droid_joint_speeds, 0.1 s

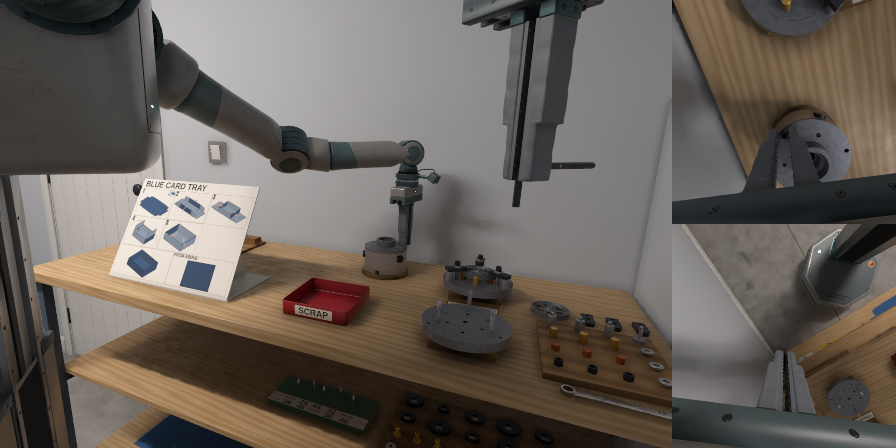R joints 115 71 -105 132 -78 91 -123, 426 -359 370, 0 0 -100, -6 100 0, 4. L joints 58 26 -44 51 50 -92 137, 757 362 96, 0 0 -100, -82 -58 0, 16. Torso joints 896. Base. Camera 167 -600 390, 35 91 -21, 93 -36 1

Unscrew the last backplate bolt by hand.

[0.00, 0.00, 0.00, 0.00, 0.00, 0.00, 0.00, 1.00, 0.07, 0.04, -0.25, -0.03, 0.19, 0.12, -2.07, 0.88, 0.000, 0.000, 0.000, 0.00]
